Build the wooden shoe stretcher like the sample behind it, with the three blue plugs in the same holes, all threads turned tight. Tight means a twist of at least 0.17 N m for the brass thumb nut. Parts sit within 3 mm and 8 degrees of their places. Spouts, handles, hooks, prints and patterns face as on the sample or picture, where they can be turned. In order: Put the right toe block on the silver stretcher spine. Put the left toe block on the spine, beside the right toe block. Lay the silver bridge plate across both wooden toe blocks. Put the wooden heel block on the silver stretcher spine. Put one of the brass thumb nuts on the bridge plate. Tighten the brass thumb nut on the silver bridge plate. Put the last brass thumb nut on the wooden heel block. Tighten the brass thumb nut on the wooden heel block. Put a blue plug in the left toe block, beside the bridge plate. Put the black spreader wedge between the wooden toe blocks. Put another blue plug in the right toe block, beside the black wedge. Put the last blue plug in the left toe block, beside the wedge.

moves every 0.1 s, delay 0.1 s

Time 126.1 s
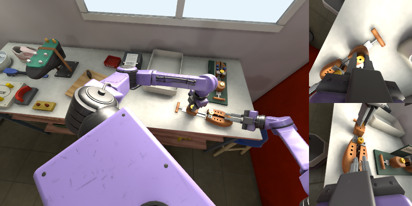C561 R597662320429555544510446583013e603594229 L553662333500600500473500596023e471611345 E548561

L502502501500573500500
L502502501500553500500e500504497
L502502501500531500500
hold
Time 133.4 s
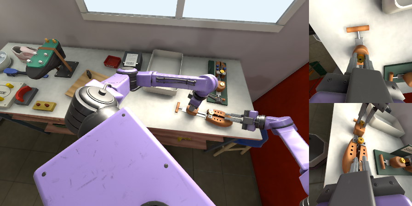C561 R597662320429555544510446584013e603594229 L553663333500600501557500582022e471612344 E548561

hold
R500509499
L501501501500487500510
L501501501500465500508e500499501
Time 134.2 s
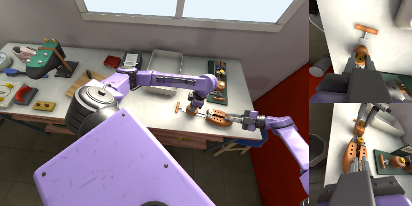C561 R597662320429555544510446583013e602594229 L553662333500600500514500599030e470611344 E548561

L501501501500423500500e500497502
L501501501500423500500e500497502
L501501501500423500500
L501501501499424500500e501497502
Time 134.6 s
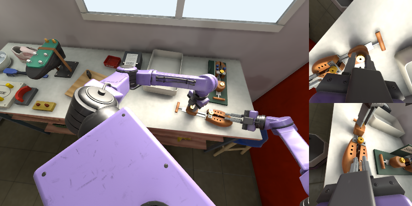C561 R597662320429555544510446583013e602594229 L553662333500600500436500577030e470610345 E548561

L501501501499424500500
L501501501499424501500e501498501
L501501501500424501500
L501501501500423501500e501498501
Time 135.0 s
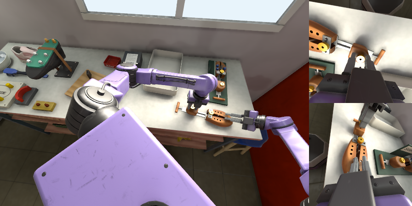C561 R597662320429555544510446583013e603594229 L553662333500600500400500505030e470609346 E548561

L501501501500423500500
L501501501500423500500e500498501
L501500501500424500500
L501501501500424500500e501498501
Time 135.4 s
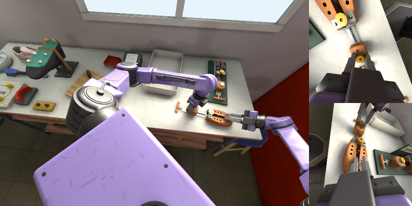C561 R597662320429555544510446583013e602594229 L553663333500600500430500429030e470607346 E548561

L501501501500424500500e500498502
L501501501500423500500
L501501501499423500500e501497502
L501500501499423500500e500496502
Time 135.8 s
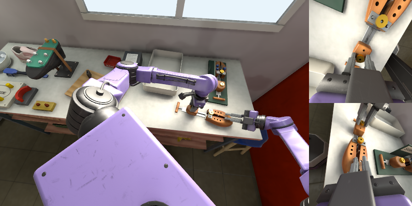C561 R597662320429555544510446583013e603594229 L553662333500600501505501400030e471606347 E548561

L501501501499424500500e500498501
L501501501500424500500
L501501501500424501500e501496502
L501501501500424501500e501496502
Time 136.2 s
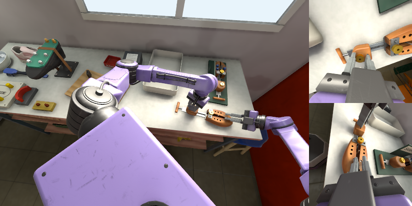C561 R597662320429555544510446583013e603594229 L553662333500600500578500437030e471605348 E548561

L501500501500436500500
L501501501500458500500
hold
hold
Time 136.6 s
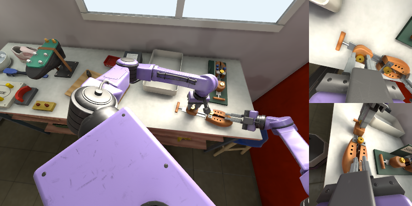C561 R597662320429555544510446583013e602594229 L553662333500600501600500504030e471604348 E548561

hold
hold
L501500501500523500470e499504498
L501500501499546500500
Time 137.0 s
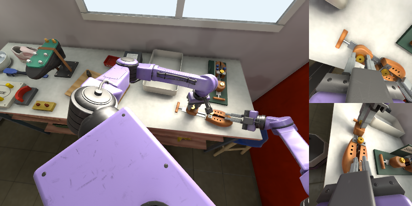C561 R597662320429555544510446583013e603594229 L553662333500600500599500510030e471603348 E548561

L501501501499566500500e499506497
L501501501499573500500
L501501501500575500500e499506497
L501501501500576500500
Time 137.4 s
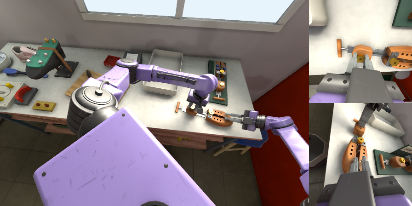C561 R597662320429555544510446584013e603594229 L553662333500600500589500455022e471605348 E548561

L501501501500576500500e499506497
L501501501500577500500
L501501501500577500500e499505497
L501501501500577500500e499505497
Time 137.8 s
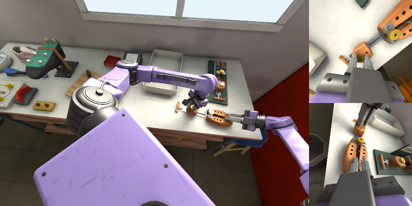C561 R597662320429555544510446583013e603594229 L553662333500600500527500404022e471606347 E548561

L501501501500576500500e499506496
L501501501500576500500
L501501501500576500500e500504497
L501501501500577500500e500505497
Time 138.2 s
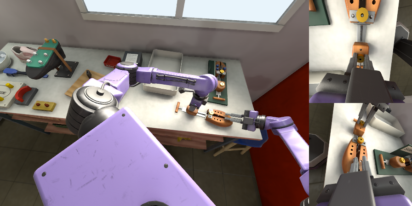C561 R597662320429555544510446584013e602594229 L553663333500600500446500416022e470607346 E548561

L501501501500577500500
L501501501500577500500e500504498
L501501501500576500500e501504498
L501501501500576500500e500505497
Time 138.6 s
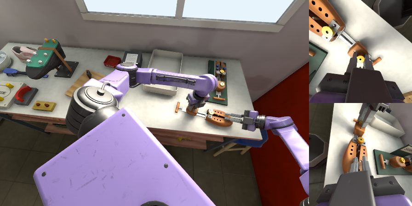C561 R597662320429555544510446583013e602594229 L553663333500600500401500483022e470608346 E548561

L501501501500576500500e500504497
L501501501500577500500e501504497
L501501501500577500500e501504497
L501501501500577500500e501504497
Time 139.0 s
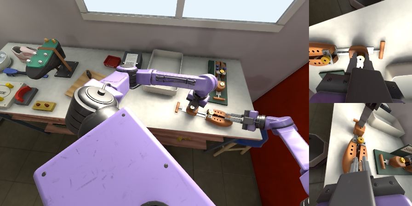C561 R597662320429555544510446584013e602594229 L553663333500600500421500562022e470610345 E548561

L501501501500576500500
L501501501500576500500e500503498
L501501501500576500500e500504497
L501501501500573500500
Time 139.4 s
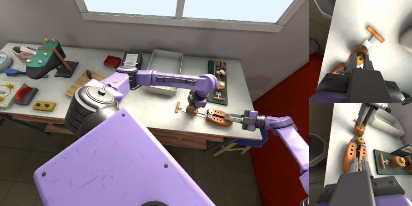C561 R597662320429555544510446584013e602594229 L553663333500600500493500600022e470611344 E548561

L501500501500554500500e500503498
hold
L501500501500513500500
hold
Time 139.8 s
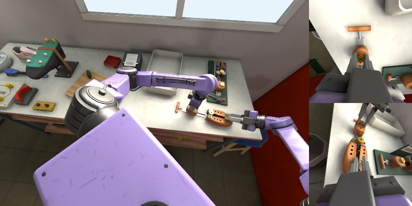C561 R597662320429555544510446584013e602594229 L553663333500600500554500584022e470612344 E548561

hold
hold
hold
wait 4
L501500500500477500510e500499501
